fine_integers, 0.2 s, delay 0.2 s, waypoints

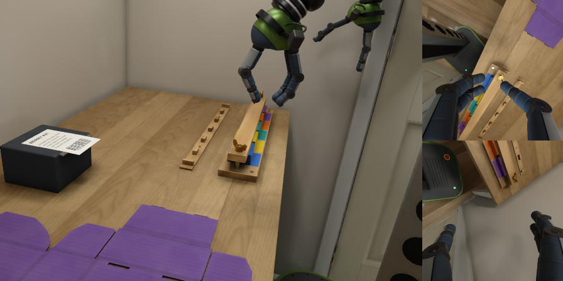R 229 -225 222, 41 0 -91, 91 0 41, 126, tips 0 -75 146, 12 74 147, -12 74 147. L 195 262 187, -1 0 -100, 70 72 -1, 26, tips 0 22 145, 12 -21 147, -12 -21 147. Base. Camera -105 880 373, 52 -76 -39, -80 -59 9
22933,-22541,22160,19862,19897,4270,12610,0,-7486,14558,1152,7370,14671,-1152,7370,14671,19451,26194,18747,-11837,-29066,97,2611,0,2212,14517,1152,-2130,14685,-1151,-2088,14653,0,0,0

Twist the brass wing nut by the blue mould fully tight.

done
